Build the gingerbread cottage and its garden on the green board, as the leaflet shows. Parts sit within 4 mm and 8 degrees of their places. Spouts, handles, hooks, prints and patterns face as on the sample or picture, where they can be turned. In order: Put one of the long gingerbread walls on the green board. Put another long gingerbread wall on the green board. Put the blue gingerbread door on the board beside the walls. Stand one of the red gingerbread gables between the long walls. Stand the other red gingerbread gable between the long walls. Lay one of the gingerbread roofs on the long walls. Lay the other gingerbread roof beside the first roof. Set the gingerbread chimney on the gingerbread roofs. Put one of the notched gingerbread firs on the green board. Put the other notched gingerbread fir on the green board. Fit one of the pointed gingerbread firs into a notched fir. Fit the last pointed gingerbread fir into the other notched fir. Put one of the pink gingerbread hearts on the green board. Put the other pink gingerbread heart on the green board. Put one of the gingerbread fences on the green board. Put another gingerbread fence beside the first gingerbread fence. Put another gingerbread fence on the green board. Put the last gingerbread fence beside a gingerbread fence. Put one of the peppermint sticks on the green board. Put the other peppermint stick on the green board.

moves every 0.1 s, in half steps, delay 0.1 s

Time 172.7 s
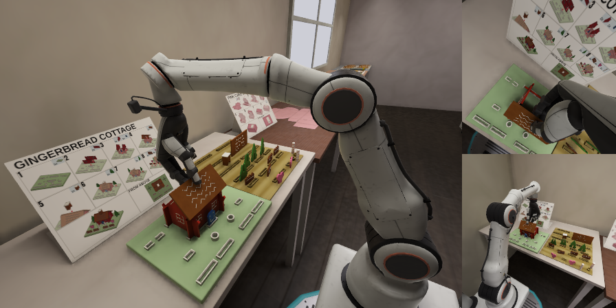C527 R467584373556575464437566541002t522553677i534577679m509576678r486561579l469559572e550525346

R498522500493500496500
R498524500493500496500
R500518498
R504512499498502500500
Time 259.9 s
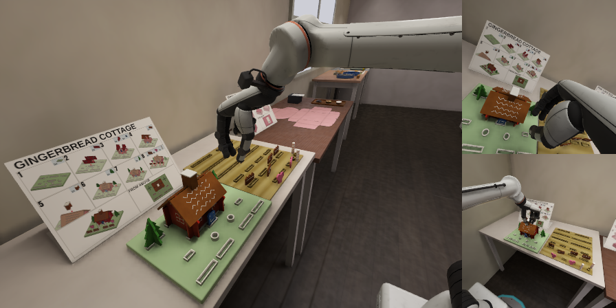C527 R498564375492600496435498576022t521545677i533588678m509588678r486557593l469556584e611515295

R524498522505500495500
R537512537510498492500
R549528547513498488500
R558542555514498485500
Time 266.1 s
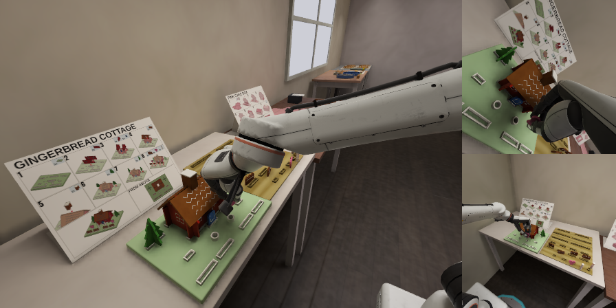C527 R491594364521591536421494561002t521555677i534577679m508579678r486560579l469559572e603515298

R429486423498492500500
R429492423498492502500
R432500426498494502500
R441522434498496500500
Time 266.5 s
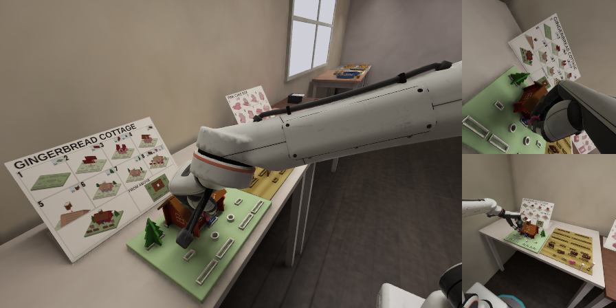C527 R475592347520591538418494557002t521555677i534577679m508579678r486560579l469559572e592516298

R452542449500496500500
R473548472500496502500
R490542488
R500526500
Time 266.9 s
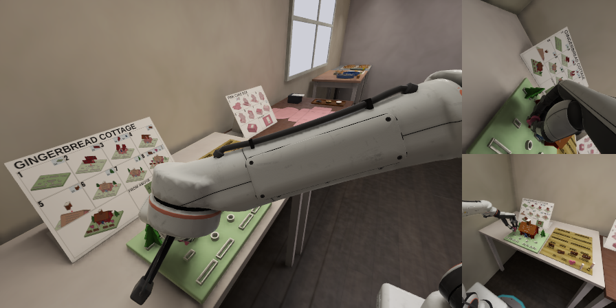C527 R466600337519590538417495555002t521555677i534577679m508579678r486560579l469559572e584518297

R502510502
R504504501
hold
hold
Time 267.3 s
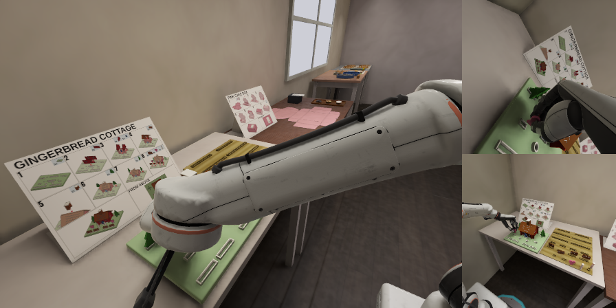C527 R466603337519591538417494555002t521555677i534577679m508579678r486560579l469559572e584518297

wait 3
R503498503
hold
hold
R502496502
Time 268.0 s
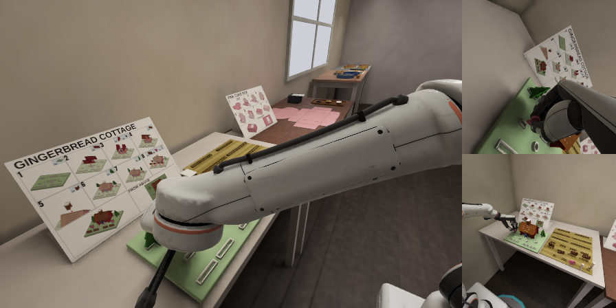C527 R466603337519591538417494555002t521555677i534577679m508579678r486560579l469559572e584518297

hold
hold
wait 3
R504506499500504502500
R504512499497508505500
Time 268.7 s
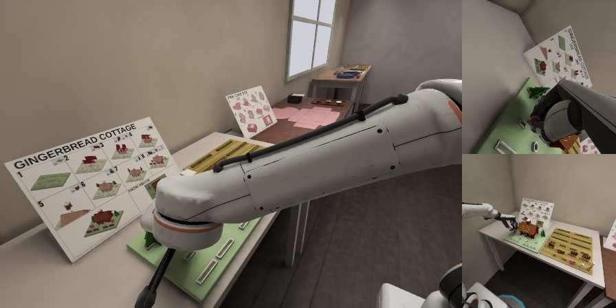C527 R466604337518591537417494556002t521555677i534577679m508579678r486560579l469559572e584518297

R504516499497510505500
R504516499497510503500i498493497r499502500
R504518499
R504518499
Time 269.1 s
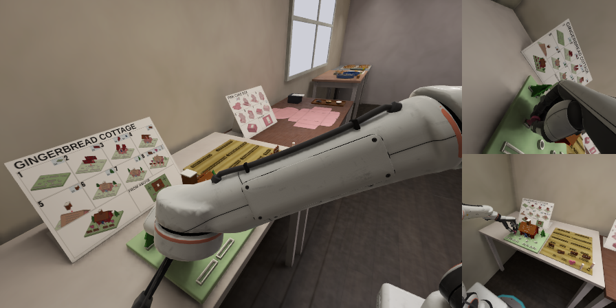C527 R466607337518592534421493561001t521555677i534576678m508579678r486561580l469559572e583518297

R502512500
R502506500
R502502500500500502500
R504502501
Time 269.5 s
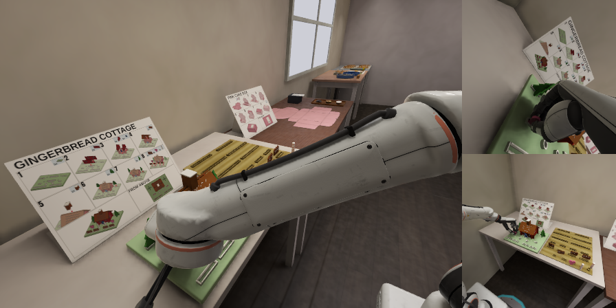C527 R466609336518592534421493561001t521555677i533576678m508579677r485561580l469559572e582518297

hold
hold
Rt502508497i499495498m500497499
R502500502t501503499i500498499m500499499
Rt500499500i500501500m500501500
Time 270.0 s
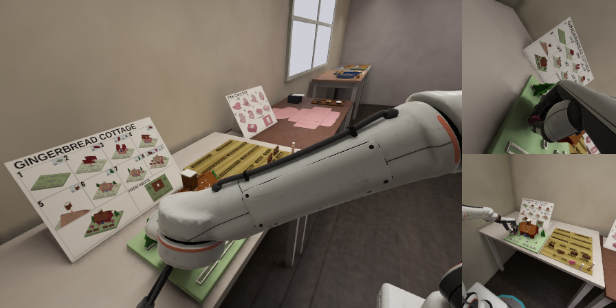C527 R466609336518592534421492561002t521554677i534577678m508579677r485561580l469559572e582518297

Rt500499500i500501500
Rt500498500i500502500m500502500
R504498501t500498500i500503500m500503500
Rt500494500i500507500m500506500r500499502l500499502
Ri500507500r500500505
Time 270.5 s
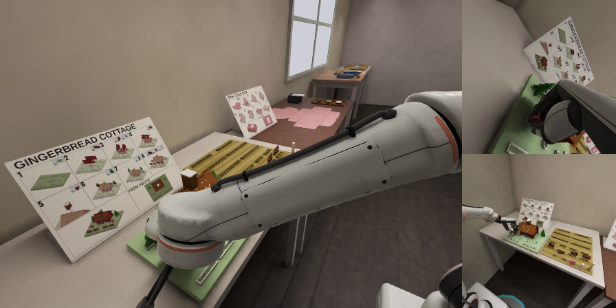C527 R466610336518592534421493561008t521552677i534580678m508582677r485561580l469559572e582518297

Rr500499506l501497507
Rr501495506l501498505
R502494500t501500500r501496506
R502480500r500498505l501498504
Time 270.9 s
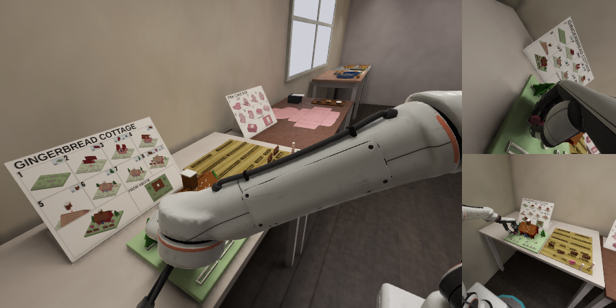C527 R466610336518592534421492561018t521547677i534586678m508586677r486557587l469556579e582518297

R502462500r499501505
R505436503r500500503l501499503
R510418510r500500502l501501502
R523414527496498501500
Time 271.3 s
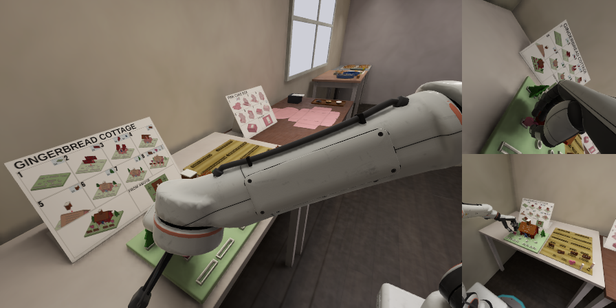C527 R467599337517592534421492561018t521547677i534586678m508586677r486557593l470554583e586517297

R539420545493496503500t500498500i500502500m501502501l500501502
R554438563491496504500
R562460573490496506500
R569480578490496506500
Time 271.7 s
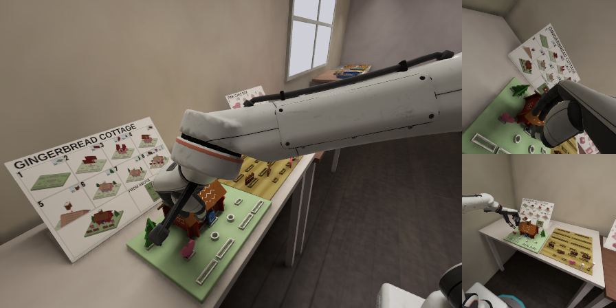C527 R475585347514594530420494559021t521545677i534588678m509588678r486557594l470555585e599515298

R573488581490494506500
R573498581489494506500
R569504580489496506500
R569508580490496506500
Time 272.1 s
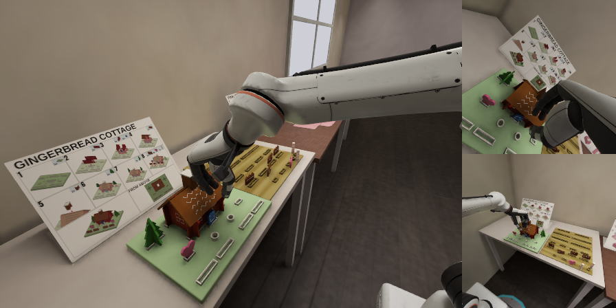C527 R490583365509597522417495556022t521545677i534588678m509588678r486557594l470556585e610515296

R571510581490496506500
R571512581490494506500
R569512580490494506500
R571514581490496506500
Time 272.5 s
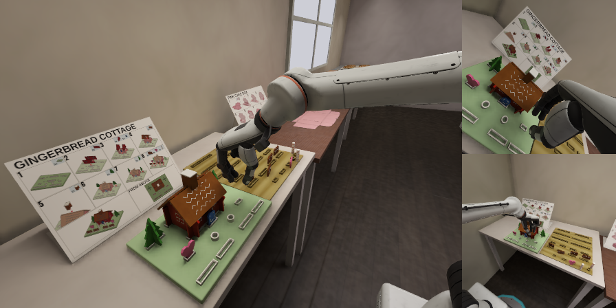C527 R504586382503599514415495552022t521545677i534588678m509588678r486557594l470556585e612515294

R569514580490496506500
R569512580490494506500
R569514580489494506500
R567514580490494506500
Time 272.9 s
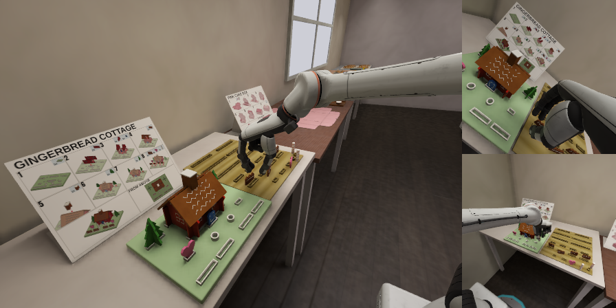C527 R517589397498600507413495550022t521545677i534588678m509588678r486557594l470556585e608514297

R569514580491496504500
R571514581491496504500
R569514580491494504500
R569514580489494506500
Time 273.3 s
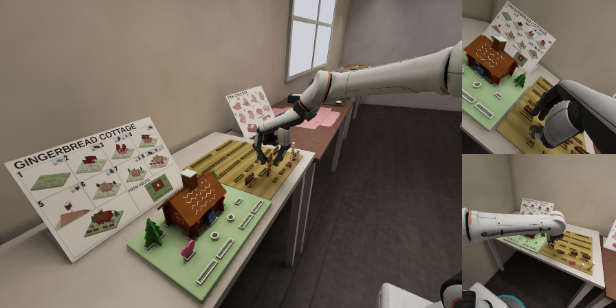C527 R533592417493600498411495546022t521545677i534588678m509588678r486557594l470556585e603516313

R569516580489494506500
R569518578490496506500
R567520578491496504500
R561520570491496504500
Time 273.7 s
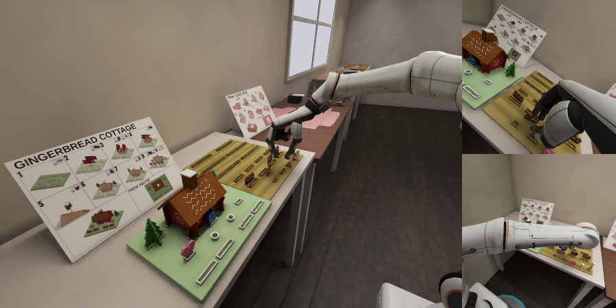C527 R548596434489599490410494542022t521545677i534588678m509588678r486557594l470556585e603522333

R552520560491496504500
R538516543
R523514527498498502500
R510508510
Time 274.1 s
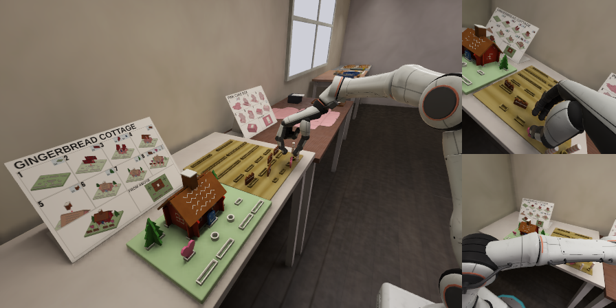C527 R558600446486598484409494540022t521545677i534588678m509588678r486557594l470556585e605530346

R503506503
hold
R500500498
hold
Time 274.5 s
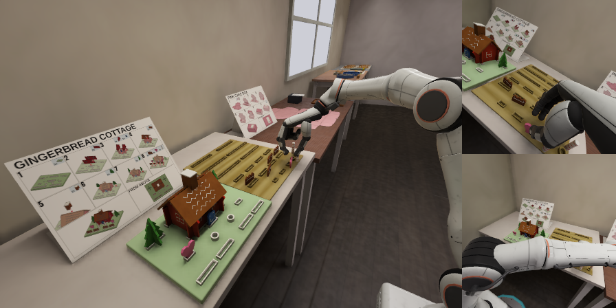C527 R559601447486598483408494540022t521545677i534588678m509588678r486557594l470556585e606530347

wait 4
R497498495
R497498493
hold
hold
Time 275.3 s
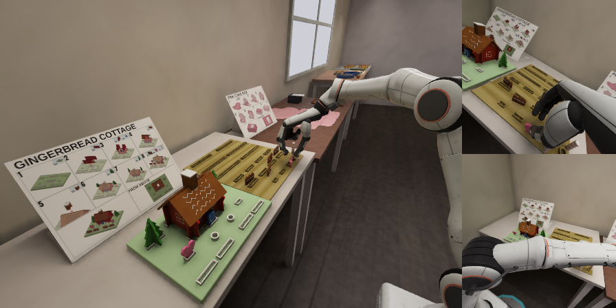C527 R559601447486598483408494540022t521545677i534588678m509588678r486557594l470556585e605530346

hold
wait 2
R502516498
R504536499500498500500
R502542498
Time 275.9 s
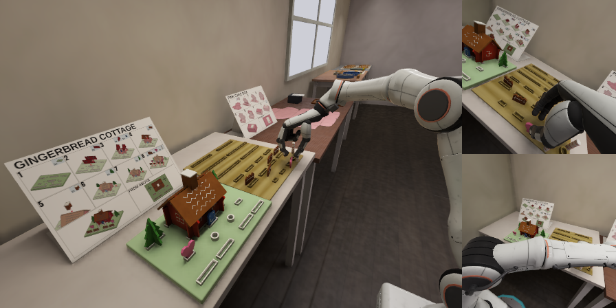C527 R559605447486598483408494539022t521545677i534588678m509588678r486557594l470556585e606530347

R500536498t500504500i500497500m500496500
R501522496t500506500i500495500m500494500
R500510498t500506500i500495500m500494500
Rt500505500i500495500m500494500
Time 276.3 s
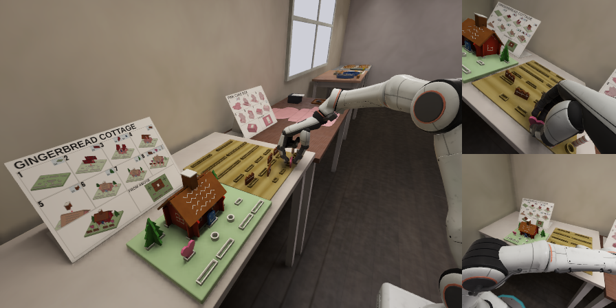C527 R559611447486598483408494539012t521550677i534584678m509583678r486557594l470556585e606531348

R500500498t500505500i500495500m500494500
Rt500505500i500494500m500494500
Rt500505500i500494500m500494500
Rt500503499i500499499m499498499
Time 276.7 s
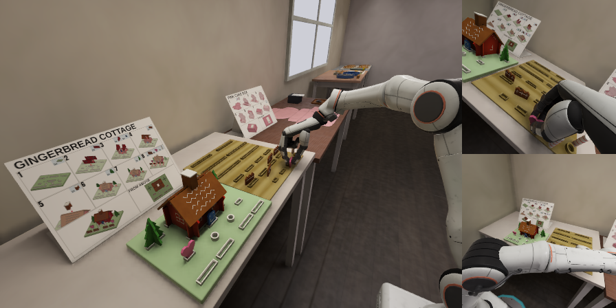C527 R559611447486598483408494539003t521553678i534578679m510577679r486557594l470556585e606531348

Rt500507497i499498498m499497497r500500498l500500498
R501498496t501511496i499497498m499496497r500500496l501500496
R500482498t501511496m500495497r500500496l501501496
R497466495i499495499r500500496l501501496
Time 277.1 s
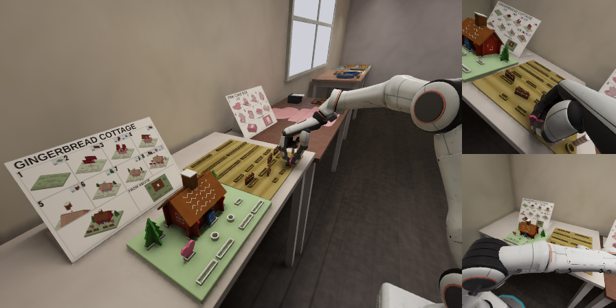C527 R559610447486598483408494539002t521555676i534579678m509577678r486557590l470556581e606531348

R482462480500502500500r500500496l501501496
R463466461r500501496
R444474445500504498500i499495498r500501496l500501497
R434482435500506498500r500501496l500501497
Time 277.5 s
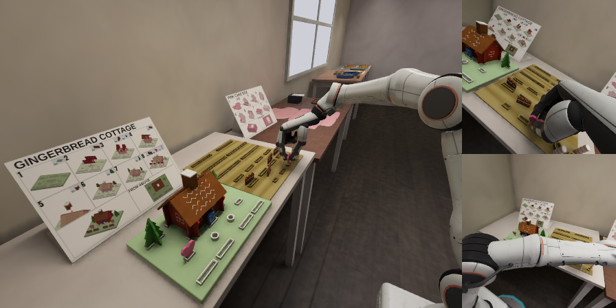C527 R554604441486598483409494540002t521555676i534578678m509577678r486557586l470557577e605528344

R430488428500506500500
R430490428500506500500r499501497l500501497
R429492430500504500500
R430492428500504500500r499502498l500501498
